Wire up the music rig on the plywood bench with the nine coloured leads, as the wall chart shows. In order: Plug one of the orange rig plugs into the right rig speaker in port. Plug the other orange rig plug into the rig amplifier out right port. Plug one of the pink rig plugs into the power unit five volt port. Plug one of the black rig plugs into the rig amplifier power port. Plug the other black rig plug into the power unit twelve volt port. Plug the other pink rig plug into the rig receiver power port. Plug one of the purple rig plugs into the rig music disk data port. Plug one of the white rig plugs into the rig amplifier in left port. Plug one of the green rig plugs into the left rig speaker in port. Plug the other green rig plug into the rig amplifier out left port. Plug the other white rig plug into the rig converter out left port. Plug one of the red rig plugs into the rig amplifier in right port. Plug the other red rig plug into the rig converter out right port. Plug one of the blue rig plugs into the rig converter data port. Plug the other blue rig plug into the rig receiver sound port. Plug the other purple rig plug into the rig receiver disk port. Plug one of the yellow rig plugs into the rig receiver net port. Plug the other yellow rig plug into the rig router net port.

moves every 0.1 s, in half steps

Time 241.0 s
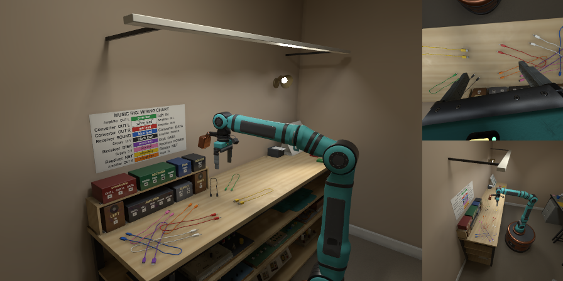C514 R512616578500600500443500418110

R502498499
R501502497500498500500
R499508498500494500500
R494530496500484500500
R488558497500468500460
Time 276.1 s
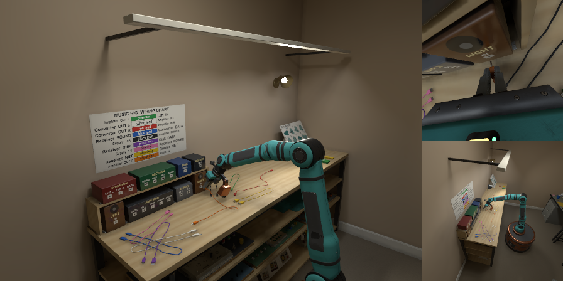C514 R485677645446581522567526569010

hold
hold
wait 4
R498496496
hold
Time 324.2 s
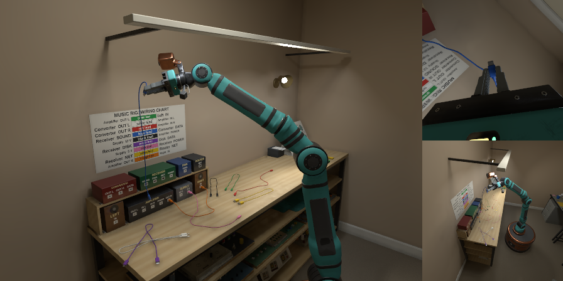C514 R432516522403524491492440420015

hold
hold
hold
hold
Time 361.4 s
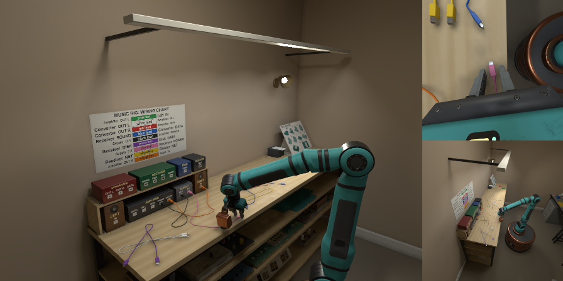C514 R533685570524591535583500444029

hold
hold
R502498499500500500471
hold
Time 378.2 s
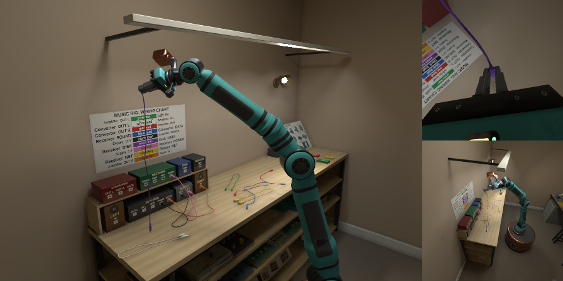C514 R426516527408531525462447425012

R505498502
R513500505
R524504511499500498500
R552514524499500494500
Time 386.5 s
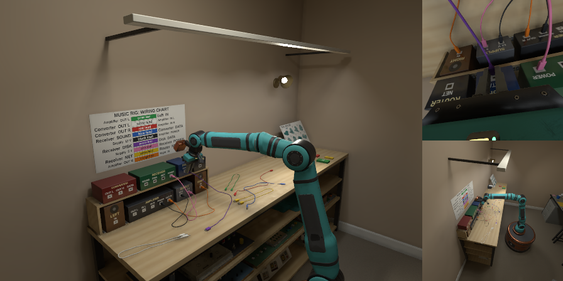C514 R462641623470591529431500428012

R490498511
R492498508
R496498506
R497498503
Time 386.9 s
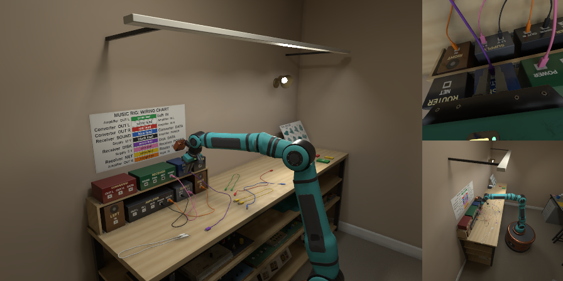C514 R461641625468590531431500428012

hold
hold
R497498503
R495498504
R491498508
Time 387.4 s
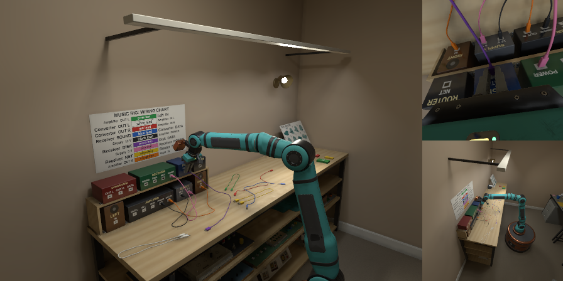C514 R460641625468590530431500428012

R488498512
R488498512
hold
R495498504
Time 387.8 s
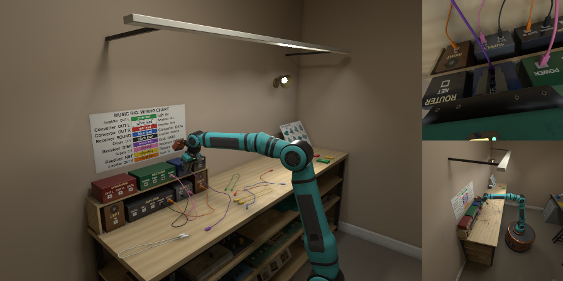C514 R459641626469590530431500428012

R498498501
R502498499
R503498497
hold
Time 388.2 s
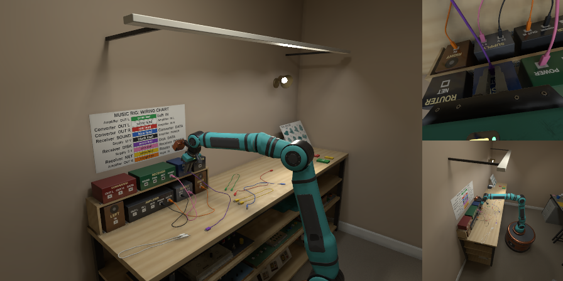C514 R459641626468590531431500428012

hold
R503498497500500500513
hold
hold
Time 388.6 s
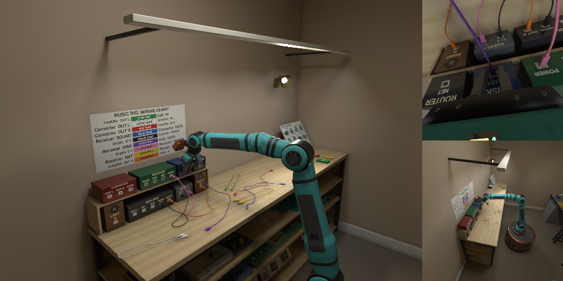C514 R460641625468590531431500428025

hold
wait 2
R506490498
R508482494500500500503
R513464486
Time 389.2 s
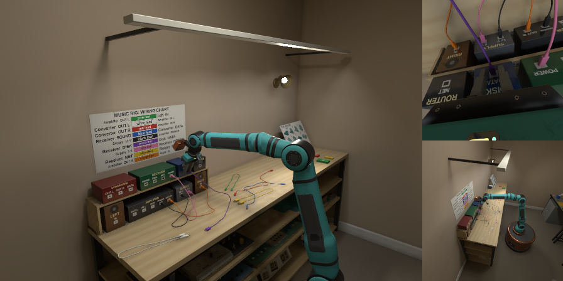C514 R460640625468590531431500428028

R519448472497496499500
R520446446493488494500
R521460417487478486500
R513488383483466477500
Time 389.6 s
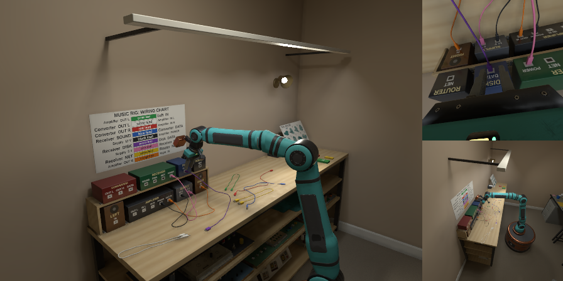C514 R463633618469591526435500424028

R509514359479454467500
R507536340476446460500
R507548334477444456500
R508556331479442452500
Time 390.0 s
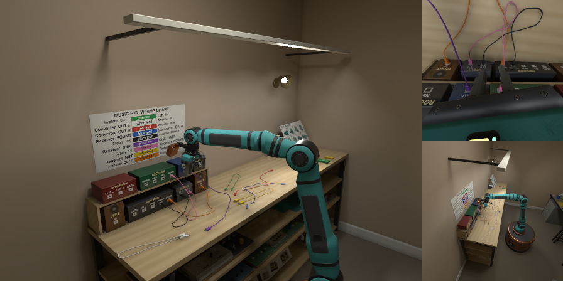C514 R464637594484598509458501409028

R508560331483442451500
R511564332487442449500
R509566335491442449500
R510568337495442448500
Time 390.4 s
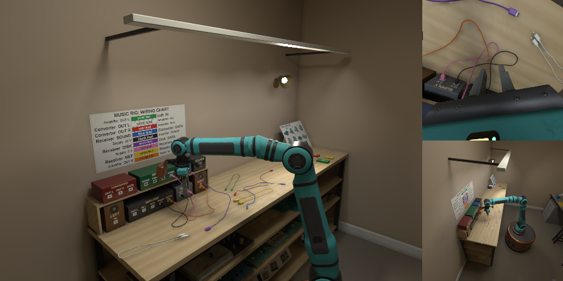C514 R464648566510599500490501401028

R509572339499442448500
R509580344504442448500
R508586353507444451500
R506590373509452459500
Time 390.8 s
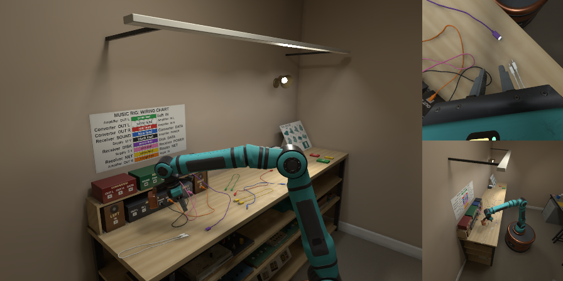C514 R465661541537592510523501403028

R505586400508462468500
R505574435507476480500
R504558463
R504538485500494496500
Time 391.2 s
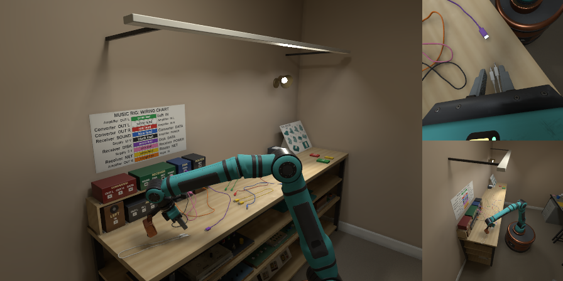C514 R465674527548585521540500408028

R502522495499498498500
hold
hold
hold
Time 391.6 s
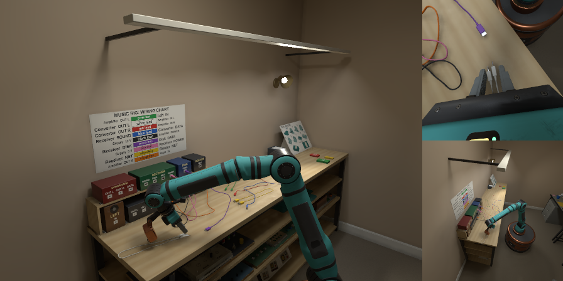C514 R465677527548585521541500409028

hold
hold
R503498501
R503498503
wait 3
R505496502500500500493
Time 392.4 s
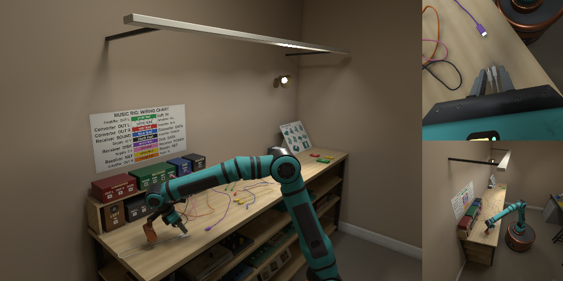C514 R465677527548585521541500409028

R508496503
R516496506
R524498509
R532498513501502502500
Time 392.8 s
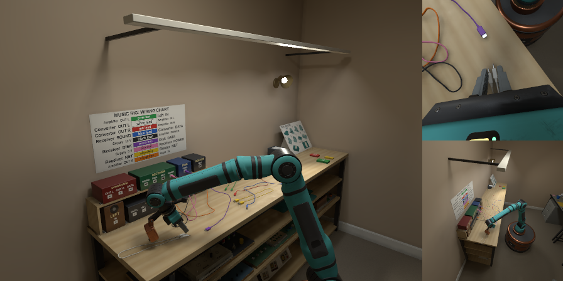C514 R467677528548585521541500409021

R538498516
R538506516
R532516514
R524526509
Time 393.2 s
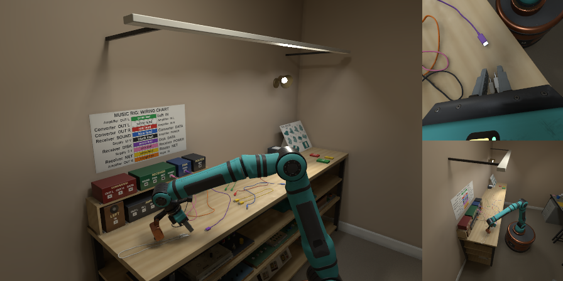C514 R473678530548585521540500408021

R516532506
R510532502
R505526502
R500516500
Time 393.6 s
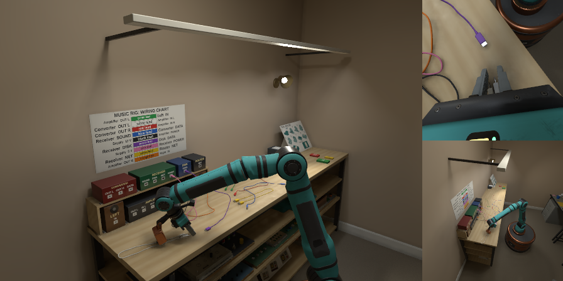C514 R474684531548585521540500408021

R497506499
R491502495
R483498490
R473498488
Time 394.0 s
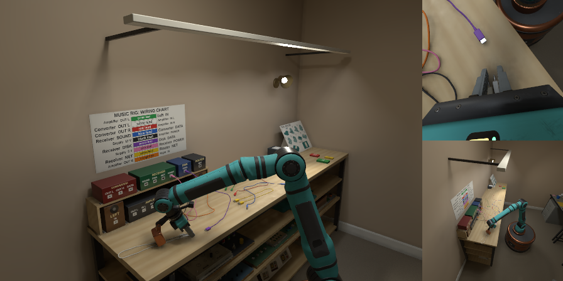C514 R473685530548585521540500408021

R468498486
R468498486
R472498486500500500479
R481496491
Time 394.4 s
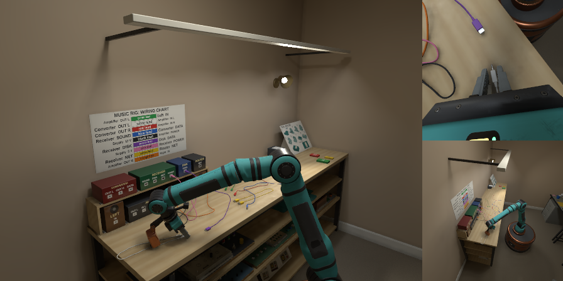C514 R467685528548585521540500408011

R489498496
R497498497
hold
hold
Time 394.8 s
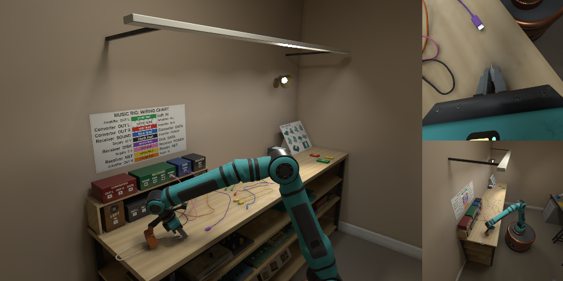C514 R466685527548585521540500408010

hold
hold
R503494501
R503486501
R502468504
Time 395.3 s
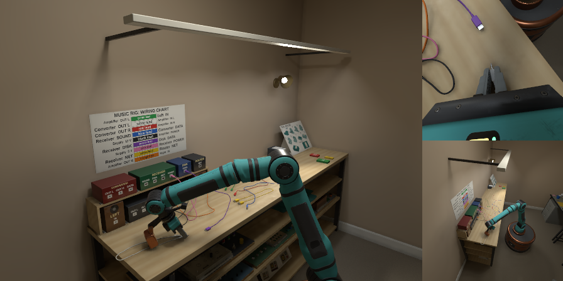C514 R466685527548585521540500408010

R502444504499500503500
R501416508497500508500
R502390510495500513500
R500362515492496521500
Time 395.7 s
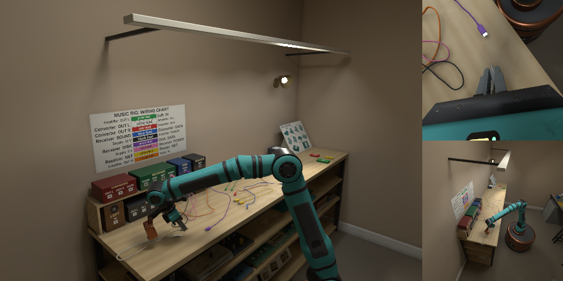C514 R465673528545587520540500408010

R500344520490490526500
R496334521486480532500
R495328524485468535500
R494326522485456535500
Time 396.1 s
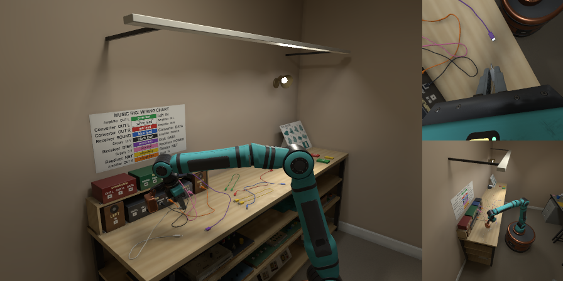C514 R465647531528594517549501413010

R495324524486448532500
R497324523488442527500
R497324523488440523500
R499324522492440517500
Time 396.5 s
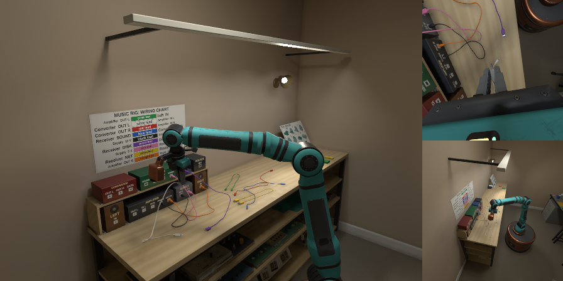C514 R463618535507599515573505432010

R500324524494440511500
R502328525499440507500
R501338528500440504500
R501374532503440501500
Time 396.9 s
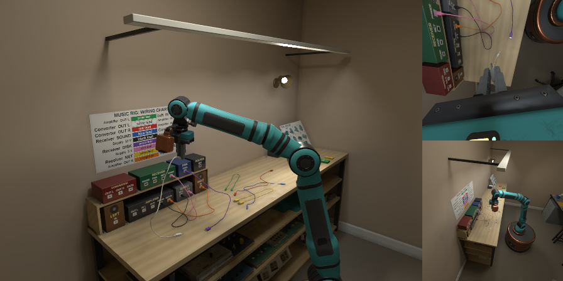C514 R463590539496599512591509460010

R501420537506440499500
R498494542510440498500
R495558550514442496500
R494610557515442496500
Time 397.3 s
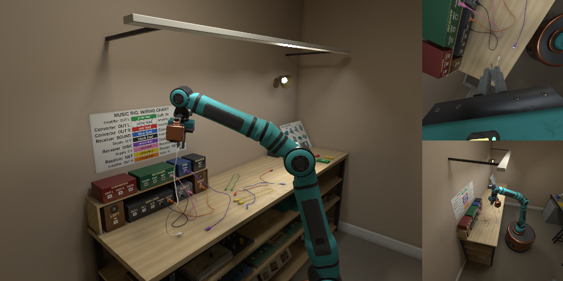C514 R462584545492599515599509494010

R493640560518442497500
R492656562522442499500
R489660561527442502500
R476658556529442503500
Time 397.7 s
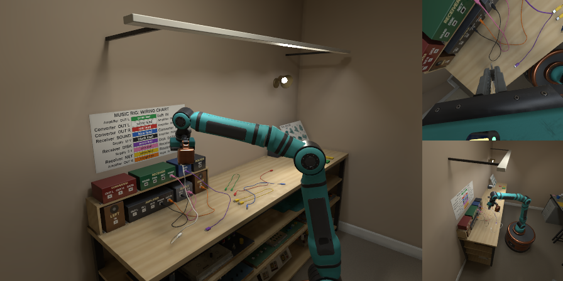C514 R461609555488597523596506528010

R460652543531442506500
R434646528530442509500
R413638516530446513500
R396634506526454515500
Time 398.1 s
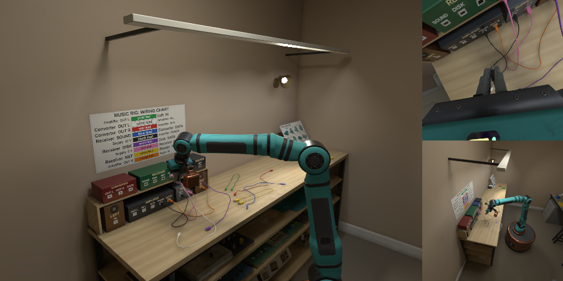C514 R451633562475591533582501558010

R384632500522464515500
R379632498514474513500
R377634503511484510500
R382628509
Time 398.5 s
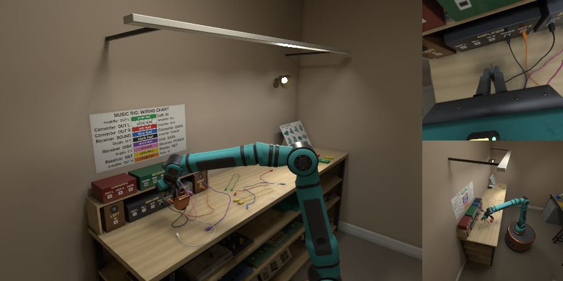C514 R432655562463585538570499571010

R392618518
R413594525
R434570528
R458542524
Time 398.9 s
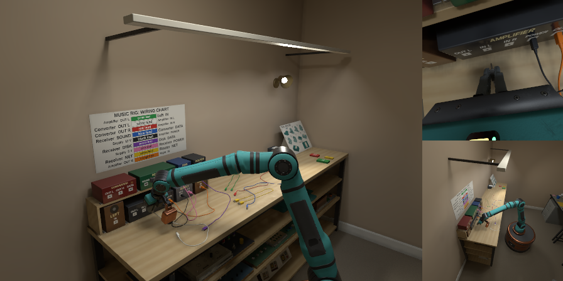C514 R416673566461584538569499572010

R476522519
R488508512
R494500507
R498498505
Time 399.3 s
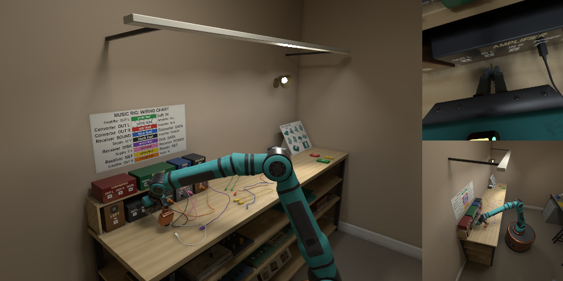C514 R413676569461584538569500572010

hold
R501498502
R501498502
hold
hold
